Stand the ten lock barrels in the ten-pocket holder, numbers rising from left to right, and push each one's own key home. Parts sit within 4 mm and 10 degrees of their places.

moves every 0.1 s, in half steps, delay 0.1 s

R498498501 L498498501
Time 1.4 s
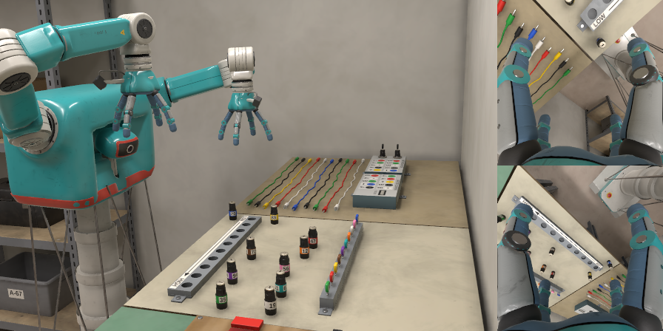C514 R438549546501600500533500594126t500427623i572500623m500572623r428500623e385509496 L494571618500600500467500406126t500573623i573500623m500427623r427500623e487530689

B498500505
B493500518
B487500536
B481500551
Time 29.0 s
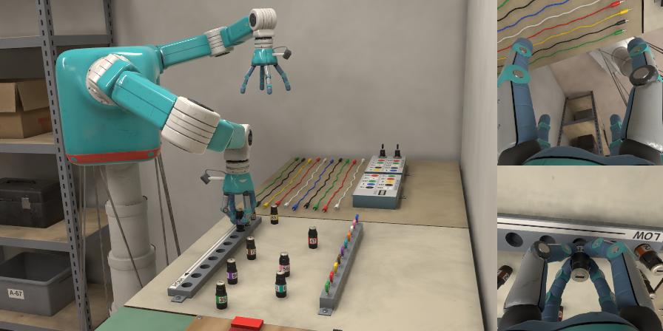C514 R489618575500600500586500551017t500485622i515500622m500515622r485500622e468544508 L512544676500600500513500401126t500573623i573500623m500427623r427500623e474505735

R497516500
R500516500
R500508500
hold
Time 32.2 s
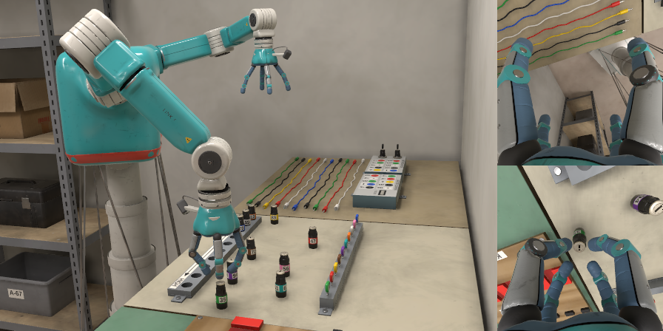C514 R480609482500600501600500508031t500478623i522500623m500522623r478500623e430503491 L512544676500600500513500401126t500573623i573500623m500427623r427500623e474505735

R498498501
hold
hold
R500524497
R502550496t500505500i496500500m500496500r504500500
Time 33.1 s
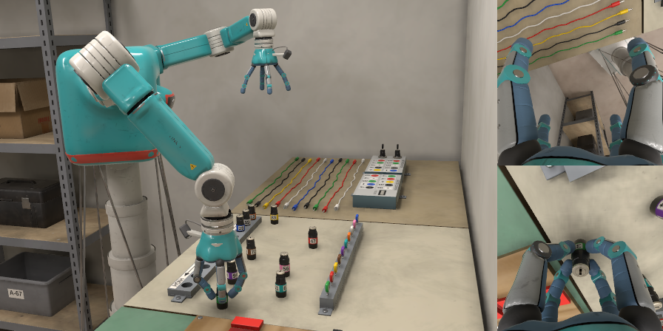C514 R480623481500600501600500508021t500483623i518500623m500518623r482500623e433512490 L512544676500600500513500401126t500573623i573500623m500427623r427500623e474505735

Rt500513493i481500490m500481490r518500490
Ri483500491r517500491
R500494500i485500492m500484492r515500492
R500472500t500510495
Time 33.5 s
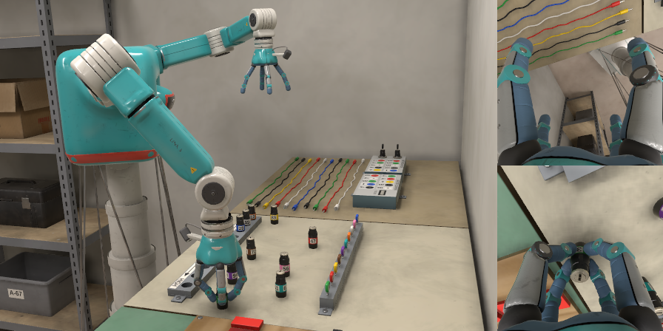C514 R480623481500600501600500508017t500485622i515500622m500515622r485500622e433514489 L512544676500600500513500401126t500573623i573500623m500427623r427500623e474505735

R498444501m500485493
R499412511500492500500i486500493r514500493
R501394531500480500500
R503420571500454500500
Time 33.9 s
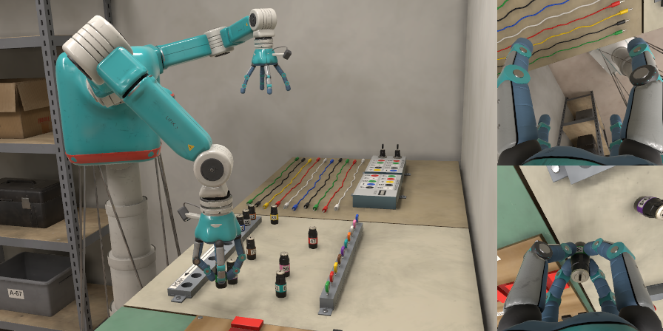C514 R481610483500600500599500512017t500485622i515500622m500516622r485500622e431506490 L512544676500600501513501401126t500573623i573500623m500427623r427500623e474505735

R504462608501428502500
R505488628501414502500
R509496633500412500500
R507498634501410502500i487500494m500486493r513500494
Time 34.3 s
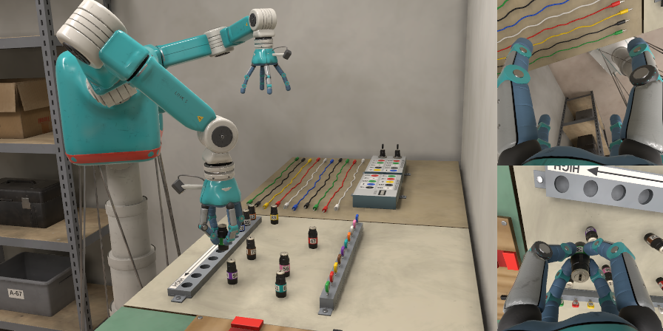C514 R482602506500600500580500561017t500485622i515500622m500516622r485500622e428499492 L512544676500600501513501401126t500573623i573500623m500427623r427500623e474505735

R507498634501410502500t500509496
R506500632503410500500e554558498
R508500631503412500500m500487493e568566505
R509498633503410500500e578580514
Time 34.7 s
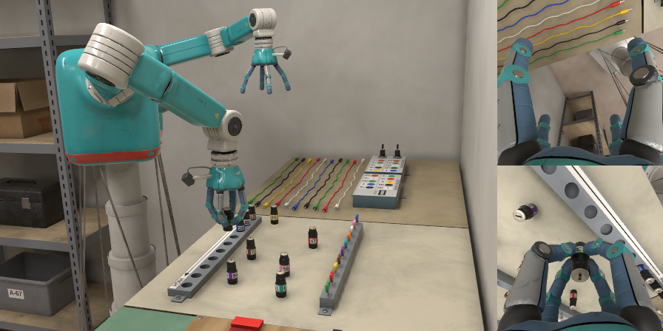C514 R483602534500600500525500597017t500485623i515500622m500516622r485500622e436509491 L512544676500600500513500401126t500573623i573500623m500427623r427500623e474505735

R506502629501412502500t500508496i489500494m500488494r511500494e588586525
R506522614500424500500i489500495m500489495r511500495e585592535
R503546590502440499500i490500495r510500495e571584539
R499558551502466499500e542568533
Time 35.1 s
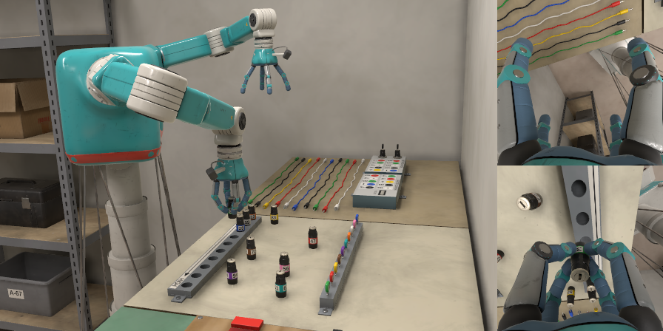C514 R485605560500600500466500594017t500485623i515500622m500516622r484500622e454527496 L512544676500600500513500401126t500573623i573500623m500427623r427500623e474505735

R499554517500488500500t500507496
R497534500m500490495
hold
Rt500508496i489500494m500488494r511500494
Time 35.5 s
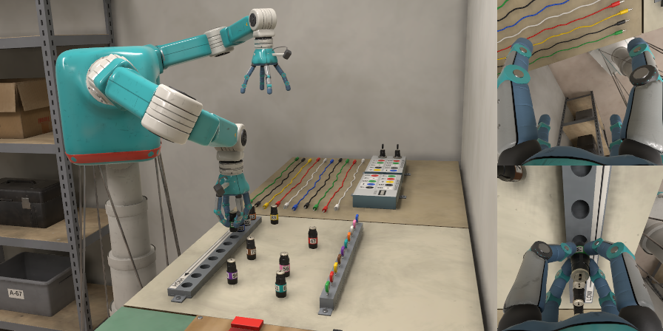C514 R485615564500600500456500590018t500485622i515500622m500516622r484500622e460537500 L512544676500600500513500401126t500573623i573500623m500427623r427500623e474505735

Rt500509496i488500494m500487493r513500494
R497498500500498500500i487500493m500486492r513500493
R499508498500488500500t500510495m500486493r514500493
R499516498500480500500
R499520498500486500500
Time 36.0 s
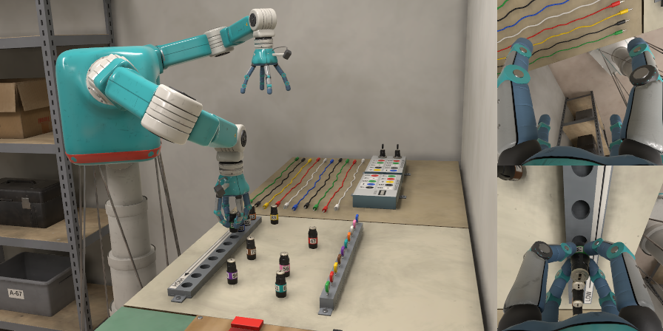C514 R485616564500600500453500588017t500485622i515500622m500515622r485500622e460538500 L512544676500600500513500401126t500573623i573500623m500427623r427500623e474505735

R499518498500494500500
R499516498
R499514498t500509496i487500494m500487494r513500494
hold
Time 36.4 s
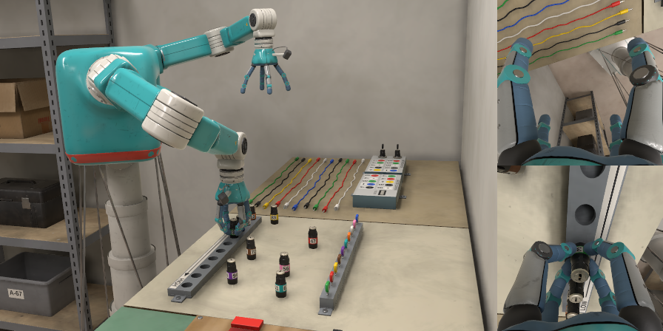C514 R485620564499600500447500585017t500485622i515500622m500515622r485500622e460540501 L512544676500600500513500401126t500573623i573500623m500427623r427500623e474505735

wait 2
Rt500507497i491500496m500490496r509500496
Rt500502499i497500499m500497499r503500499
Rt500499500i501500500m500501500r499500500
R498498501t500498500i502500500m500502500r498500500
Rt500497500i503500500m500503500r497500500
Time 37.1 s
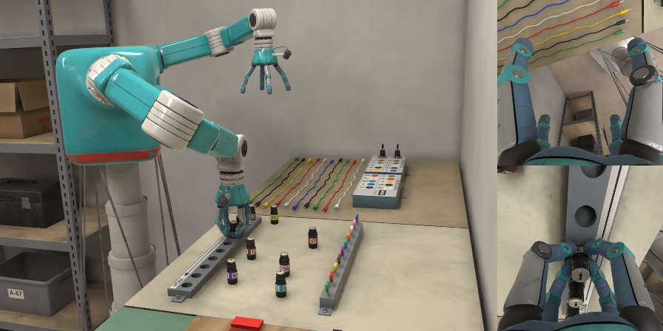C514 R485621564500600500447500585020t500484623i517500623m500517623r483500622e460541501 L512544676500600500513500401126t500573623i573500623m500427623r427500623e474505735

R498496501t500496500i504500500m500504500r496500500
R499490498t500492500i508500500m500507500r493500500
R499480498m500507500
R500458500r495500500
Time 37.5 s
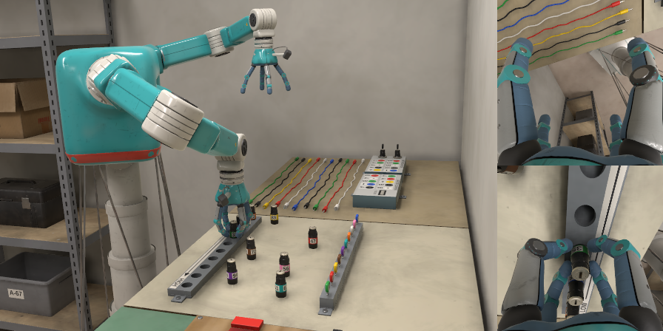C514 R485620564499600500448500585032t500477623i522500623m500522623r478500622e460540501 L512544676500600500513500401126t500573623i573500623m500427623r427500623e474505735

R507440499t500501500i499500500m500499500r499500500
R542434487500496500500t500507498i491500497m500491497r508500498
R584442475500492500500t500502500i498500500m500498500r502500500
R617466465500488500500t500506498i492500497m500492497r508500497
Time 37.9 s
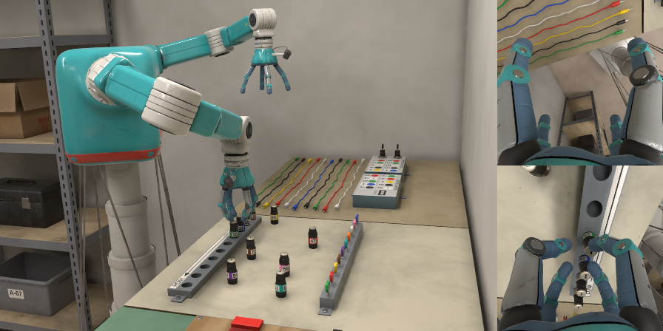C514 R491609562500600500446500584028t500479622i520500622m500521622r479500622e460534500 L512544676500600500513500401126t500573623i573500623m500427623r427500623e474505735

R632490460500486500500t500512495i483500492m500483492r517500492
R638502458502486499500t500501500i498500500m500498500r502500500
R633504459500486497500t500494503i508500504m500508504r492500504
R604508468499488498500
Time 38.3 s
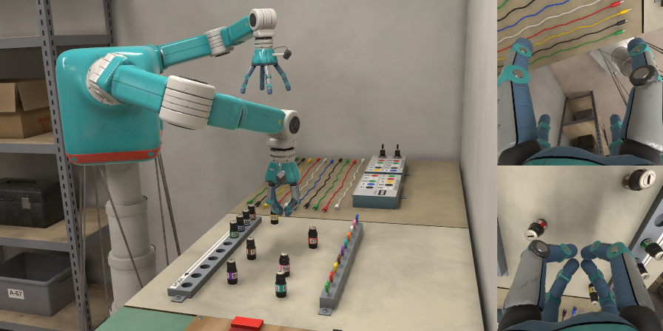C514 R519607554499600500438499578015t500484620i513500619m500513619r487500619e467533505 L512544676500600500513500401126t500573623i573500623m500427623r427500623e474505735

R571512478499492498500
R536508487499496498500
hold
hold
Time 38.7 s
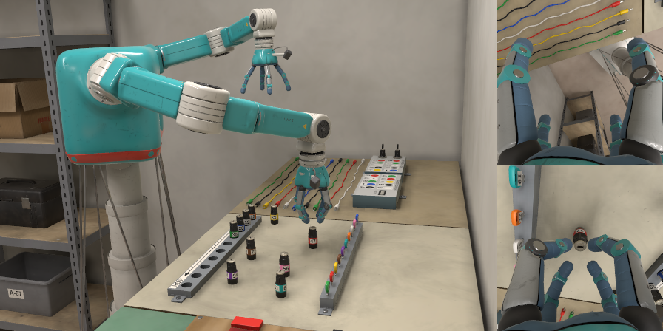C514 R533609550499600500434500575030t500478623i522500623m500522623r478500623e474536511 L512544676500600500513500401126t500573623i573500623m500427623r427500623e474505735

hold
R497524500
R497550500t500505500i496500500m500496500r504500500
R497562500i495500500m500495500r505500500
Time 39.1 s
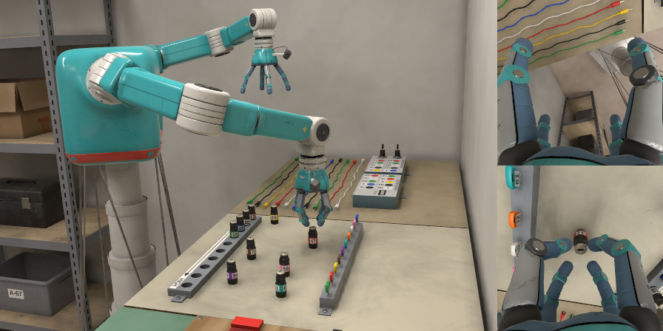C514 R532613550500600500434500575030t500478623i522500623m500522623r478500623e474537512 L512544676500600500513500401126t500573623i573500623m500427623r427500623e474505735

R499556498t500505500i495500500m500495500r505500500
R497534500t500501499i498500499m500498499r502500499
Rt500506497i492500496m500492496r508500496e503500503
Rt500510495i486500493m500486493r513500493
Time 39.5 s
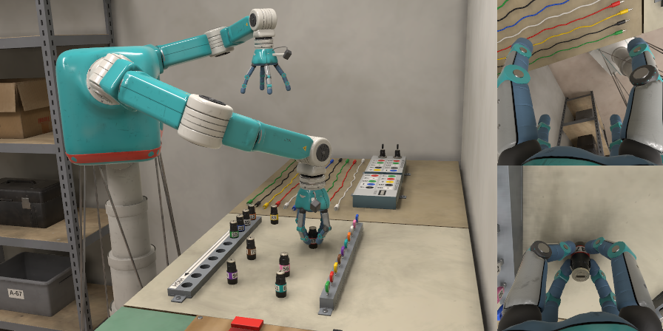C514 R532622550500600500434500575021t500483623i517500623m500517623r483500623e474543514 L512544676500600500513500401126t500573623i573500623m500427623r427500623e474505735

R499496498t500514493i481500490m500481490r518500490
R499492498t500516492i478500487m500477487r522500488
R499470498i479500488m500478487r521500488
R496442501502502499500t500515492m500479488r520500489
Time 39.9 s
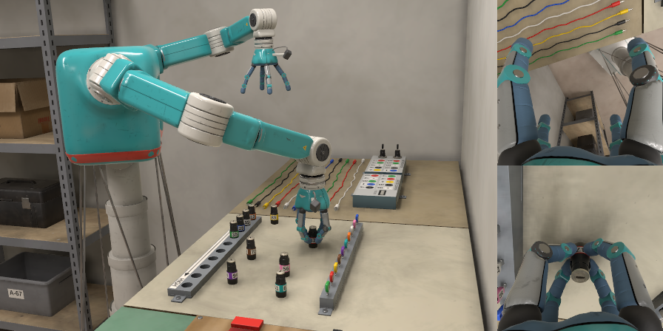C514 R532622550500600500434500575016t500485622i515500622m500515622r485500621e474542514 L512544676500600500513500401126t500573623i573500623m500427623r427500623e474505735

R484410503500514500500t500514493i481500490m500481490r518500490
R466394503500532500500t500513493i483500490m500482490r517500491
R440424504500560500500t500512494i484500491m500483491r516500492
R416470504500584500500t500511494i485500492m500484492r515500493
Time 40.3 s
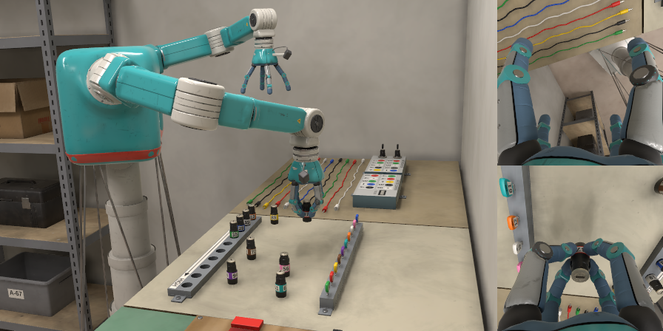C514 R528603550501600500448500585017t500485622i515500622m500515622r485500622e471534509 L512544676500600500513500401126t500573623i573500623m500427623r427500623e474505735

R405494506500594500500t500510495i486500493m500485493r514500493
R405496506500598500500i487500493m500486493r513500493e456478467
R406498507500598500500t500509495i488500494m500487493r513500494
R406498507500598500500m500487494r512500494
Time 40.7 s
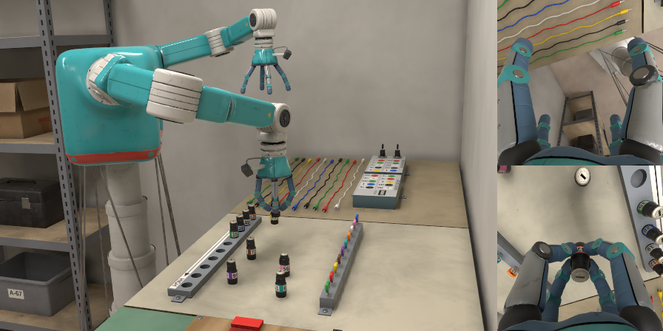C514 R508602551501600500514500599017t500485622i515500622m500516622r484500622e462529500 L512544676500600501513501401126t500573623i573500623m500427623r427500623e474505735

R406498507500598500500i489500494m500488494
R407500506501596502500t500509496i489500495r511500495
R415520505498588501500m500487494
R427542505498574501500i488500494r512500494
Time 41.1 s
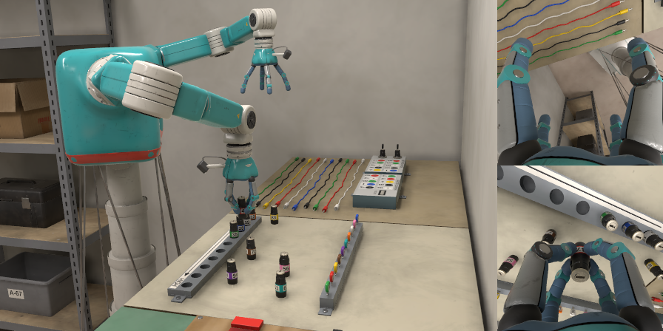C514 R489603553500600500574500567017t500485623i515500622m500516622r484500622e452525495 L512544676500600500513500401126t500573623i573500623m500427623r427500623e474505735

R457556503500546500500
R484556500i489500495m500488495r511500495
R497536500t500508496m500489495r510500495
Ri490500495
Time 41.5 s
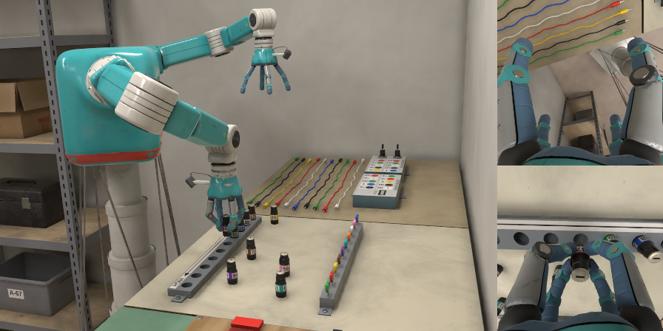C514 R481614553500600500590500544017t500485623i515500622m500516623r484500622e450531494 L512544676500600500513500401126t500573623i573500623m500427623r427500623e474505735

Rt500507496m500490495r509500496
Ri491500496
hold
Rt500508496i490500495m500489494r510500495
R498504501500496500500t500509496i488500495m500488494r511500495
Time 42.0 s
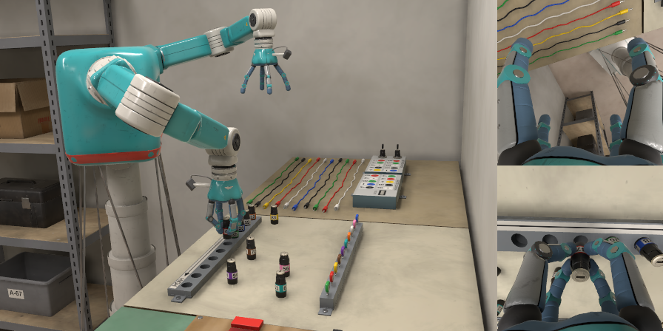C514 R481615553500600500590500544018t500485622i515500622m500516622r484500622e450532494 L512544676500600500513500401126t500573623i573500623m500427623r427500623e474505735

R498516501500488500500i488500494m500487494
R498522501500486500500r512500494
R498518501
R498516501500496500500m500488494r511500495
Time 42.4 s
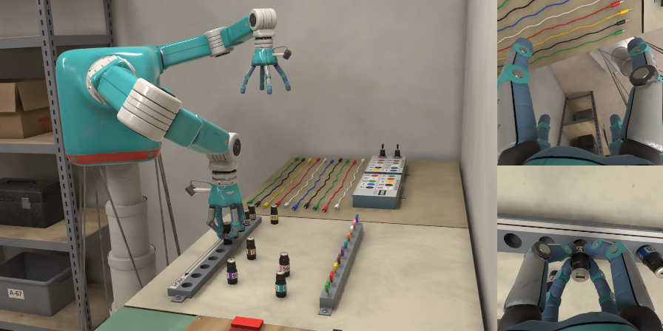C514 R481619553500600500586500550017t500485623i515500622m500516622r484500622e450534495 L512544676500600500513500401126t500573623i573500623m500427623r427500623e474505735

R497516500i489500495r510500495
R497512500
Rt500508496i490500495m500489495
Rm500490495
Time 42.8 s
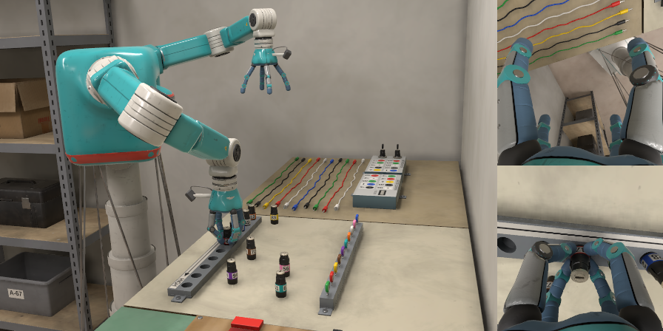C514 R481621553500600500586500551017t500485623i515500622m500516622r484500622e451536495 L512544676500600500513500401126t500573623i573500623m500427623r427500623e474505735

hold
Rm500489495
Rt500504498i495500498m500494498r505500498
Rt500499500i499500500m500499500r501500500
R500498500t500498500i501500500m500501500r499500500
Rt500498500i503500500m500503500r497500500
Rt500497500i504500500m500504500r496500500
R497498500t500492500i508500500m500508500r492500500
R497494500
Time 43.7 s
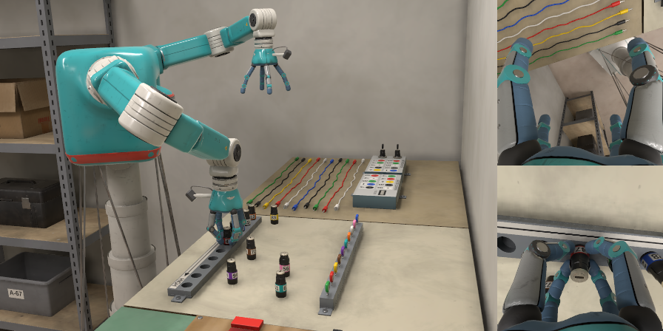C514 R481622553500600500586500551023t500482623i518500622m500518623r481500622e451536495 L512544676500600500513500401126t500573623i573500623m500427623r427500623e474505735

R497488500i506500500
R498474501i503500501m500503501r498500501
R500456500r499500501
R509440487500498500500t500502500i498500500m500497500r502500500
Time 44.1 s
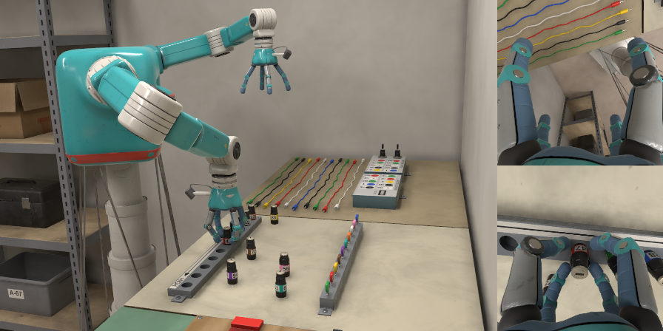C514 R481619554500600500586500551037t500475623i525500623m500525623r475500623e450535495 L512544676500600500513500401126t500573623i573500623m500427623r427500623e474505735

R524430469500490500500t500510496i485500494m500484494r515500494
R542442442500480500500t500502500i496500499m500495499r504500499
R561472418503472500500t500509496i486500494m500486494r514500494
R575494403503468500500t500497502i505500503m500506503r495500503
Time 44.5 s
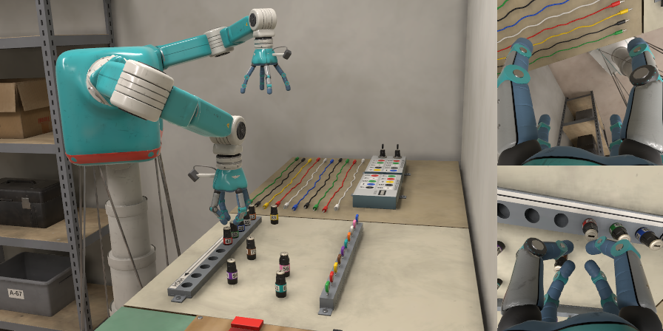C514 R486607547500600499582500558023t500481621i517500620m500516620r483500620e447523493 L512544676500600500513500401126t500573623i573500623m500427623r427500623e474505735

R577502399500466500500
R575502401499464498500
R571502404499466498500
R560504419500472500500e518508508
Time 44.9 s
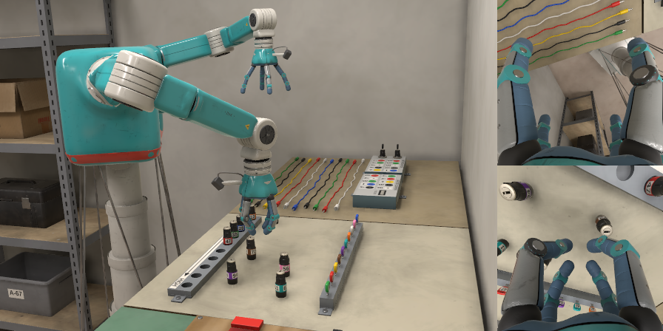C514 R502607526500600500565500576029t500478623i521500623m500521623r479500623e446521492 L512544676500600500513500401126t500573623i573500623m500427623r427500623e474505735

R542512442500478500500e521514506
R524510466499486498500
R508506488
hold
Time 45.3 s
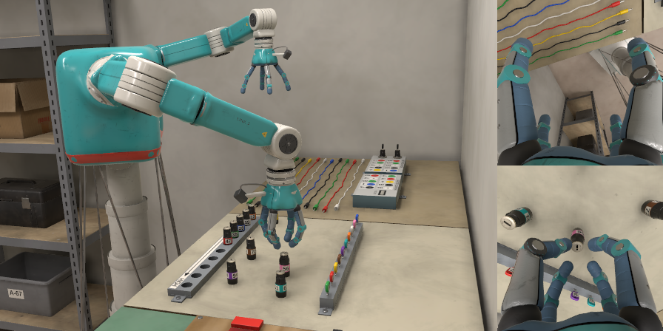C514 R512609513499600500552500585031t500478623i522500623m500522623r478500623e449523494 L512544676500600500513500401126t500573623i573500623m500427623r427500623e474505735

hold
hold
R499522498
R497548497t500504500i496500500m500495500r504500500
